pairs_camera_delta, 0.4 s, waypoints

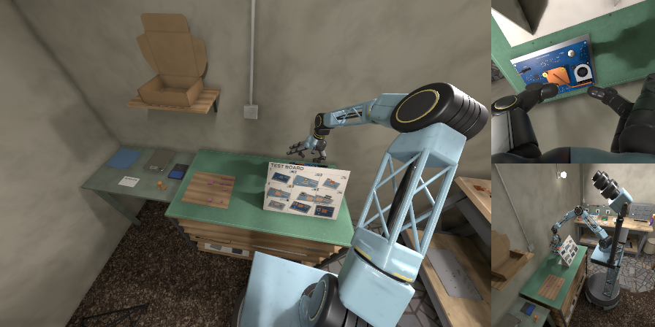R 395 -31 1031, -3 66 75, -88 -37 29, 49, tips 0 -38 159, 30 125 157, 0 35 162, -30 125 157. Base. Head 15 48. Camera 1741, 0 -67 -74

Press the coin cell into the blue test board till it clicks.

position x=+2 y=-3 z=-3 rotation rx=-0.1 ry=+0.0 rz=+0.1 grip=+1 thumb thumb_x=+0 thumb_y=+0 thumb_z=+0 index index_x=+0 index_y=+0 index_z=+0 middle middle_x=+0 middle_y=+0 middle_z=+0 ring ring_x=+0 ring_y=+0 ring_z=+0
